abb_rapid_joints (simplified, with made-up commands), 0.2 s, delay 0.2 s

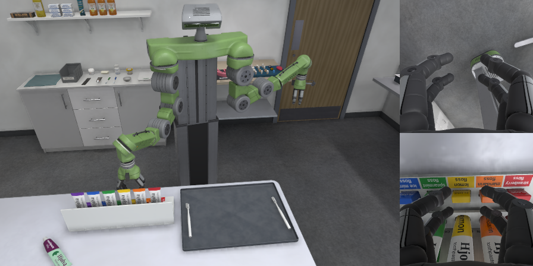R joints 35 -18 80 52 59 -146 -56, 426 -435 95, 4 -2 -100, 19 98 -1, 44, tips 19 -30 147, 18 30 147, -18 30 147, -18 -30 147. L joints 102 1 94 20 65 -154 112, -15 647 188, 0 0 -100, 86 -51 0, 40, tips 18 28 147, 18 -28 147, -18 -28 146, -18 28 147. Torso joints 774. Base. Camera 1390 -365 1005, -81 21 -55, 26 97 -1
T_ROB_R: MoveAbsJ [34.8,-17.7,80.0,52.1,58.8,-145.5,-55.7], v10, fine, tool0;
T_ROB_R: g_MoveTo 43.9;
T_ROB_R: Set_thumb [18.8,-29.8,146.6];
T_ROB_R: Set_index [18.4,30.1,146.7];
T_ROB_R: Set_middle [-18.4,30.4,146.7];
T_ROB_R: Set_ring [-18.4,-30.3,147.0];
T_ROB_L: MoveAbsJ [102.1,1.4,94.0,19.6,65.0,-153.6,112.4], v10, fine, tool0;
T_ROB_L: g_MoveTo 39.7;
T_ROB_L: Set_thumb [18.2,27.9,146.5];
T_ROB_L: Set_index [18.4,-27.8,146.7];
T_ROB_L: Set_middle [-18.4,-28.0,146.4];
T_ROB_L: Set_ring [-18.4,28.0,146.5];
Set_torso [774.0];
Set_base [0.0,0.0,0.0];

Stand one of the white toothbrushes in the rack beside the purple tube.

T_ROB_R: MoveAbsJ [19.6,-23.8,89.1,49.7,57.0,-147.0,-40.9], v400, fine, tool0;
T_ROB_R: g_MoveTo 28.8;
T_ROB_R: Set_thumb [18.8,-20.6,146.6];
T_ROB_R: Set_index [18.4,20.1,145.8];
T_ROB_R: Set_middle [-18.4,20.4,145.7];
T_ROB_R: Set_ring [-18.4,-19.9,146.1];
T_ROB_L: MoveAbsJ [102.1,1.3,94.0,19.6,65.0,-153.6,112.4], v10, fine, tool0;
T_ROB_L: g_MoveTo 40.0;
T_ROB_L: Set_thumb [17.9,28.2,146.4];
T_ROB_L: Set_index [18.4,-27.7,146.6];
T_ROB_L: Set_middle [-18.4,-27.8,146.3];
T_ROB_L: Set_ring [-18.4,27.9,146.5];
Set_base [-0.1,-0.2,0.0];
